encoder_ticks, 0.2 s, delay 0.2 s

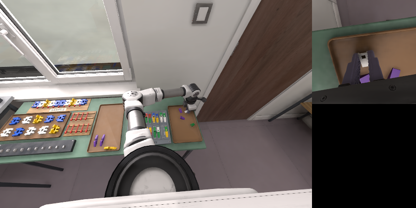R joints -19 74 100 92 107 75 9, 700 -274 21, 2 -10 -100, -99 -10 -1, 16. Torso joints 636. Base. Camera 244 -5 720, 61 -4 -79, -6 -100 0
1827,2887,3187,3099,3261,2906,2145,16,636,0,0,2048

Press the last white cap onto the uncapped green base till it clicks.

1790,2928,3172,3165,3223,2938,2205,0,636,0,0,2048
